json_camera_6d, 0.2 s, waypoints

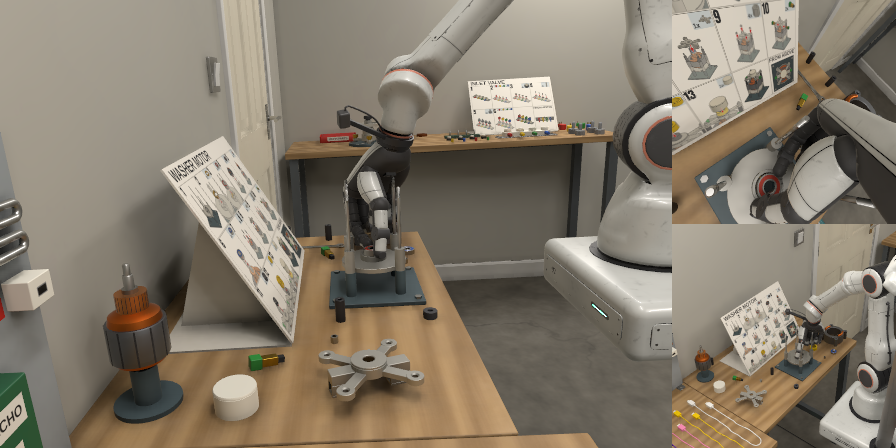R 59 45 954, 5 100 -8, -39 9 92, 31, tips 31 6 177, 28 55 160, 9 62 106, -14 57 94, -30 55 86. Base. Camera 1165, -6 -96 -27
{"arm": {"position": [0.059, 0.045, 0.954], "rotation": [-0.919, 0.017, -0.393, -0.390, 0.094, 0.916], "gripper": 0.031, "thumb": [0.031, 0.006, 0.177], "index": [0.028, 0.055, 0.160], "middle": [0.009, 0.062, 0.106], "ring": [-0.014, 0.057, 0.094], "little": [-0.030, 0.055, 0.086]}, "base": [0.000, 0.000, 0.000]}

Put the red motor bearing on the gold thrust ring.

{"arm": {"position": [0.060, 0.047, 0.954], "rotation": [-0.921, 0.014, -0.390, -0.387, 0.103, 0.916], "gripper": 0.017, "thumb": [0.031, 0.014, 0.177], "index": [0.028, 0.054, 0.159], "middle": [0.009, 0.062, 0.105], "ring": [-0.014, 0.058, 0.094], "little": [-0.030, 0.055, 0.086]}, "base": [0.000, 0.001, 0.000]}
